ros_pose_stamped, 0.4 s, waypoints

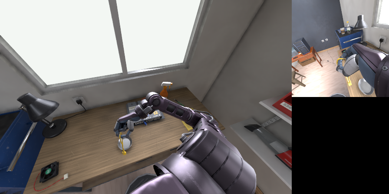R 292 -71 379, -49 65 -58, 80 61 1, 0, tips 14 36 91, 16 43 92, 6 38 53, -8 36 47, -18 35 43. Base. Head -39 46. Camera 113 -53 773, 54 -43 -72, -62 -78 0
pose: {position: {x: 0.2921, y: -0.0707, z: 0.3790}, orientation: {x: -0.393, y: -0.796, z: -0.207, w: 0.411}}
gripper: {position: 0.0000}
thumb: {thumb_x: 0.0140, thumb_y: 0.0356, thumb_z: 0.0913}
index: {index_x: 0.0160, index_y: 0.0425, index_z: 0.0921}
middle: {middle_x: 0.0055, middle_y: 0.0377, middle_z: 0.0526}
ring: {ring_x: -0.0083, ring_y: 0.0363, ring_z: 0.0470}
little: {little_x: -0.0183, little_y: 0.0351, little_z: 0.0427}
base: {forward: 0.0000, left: 0.0000, turn_left: 0.000}
head: {pan: -0.674, tilt: 0.801}

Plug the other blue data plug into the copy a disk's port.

pose: {position: {x: 0.2919, y: -0.0704, z: 0.3374}, orientation: {x: -0.394, y: -0.796, z: -0.208, w: 0.411}}
gripper: {position: 0.0001}
thumb: {thumb_x: 0.0180, thumb_y: 0.0533, thumb_z: 0.0791}
index: {index_x: 0.0197, index_y: 0.0265, index_z: 0.0795}
ring: {ring_x: -0.0084, ring_y: 0.0365, ring_z: 0.0469}
little: {little_x: -0.0178, little_y: 0.0343, little_z: 0.0435}
base: {forward: -0.0001, left: 0.0000, turn_left: 0.000}
